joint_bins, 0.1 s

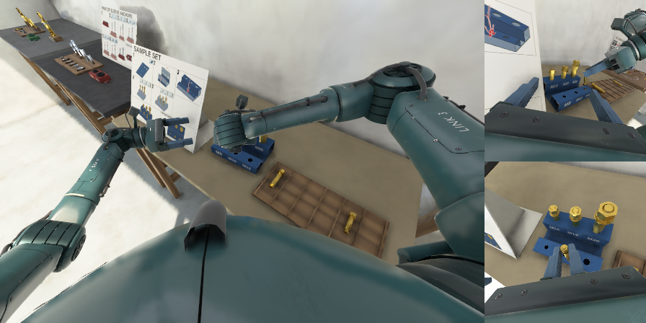R joints 87 20 -104 107 41 -86 104, 514 -58 124, 66 -14 -74, -18 -98 2, 14. L joints 38 23 -24 60 -62 74 -89, 571 105 130, 15 -99 -6, -99 -15 0, 98. Torso joints 402. Base. Head -9 52. Camera 104 -11 523, 62 -9 -78, -15 -99 0

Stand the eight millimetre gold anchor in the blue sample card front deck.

127 121 122 120 114 131 130 22 128 128 128 128 128 128 128 228 128 128 128 128 128 128
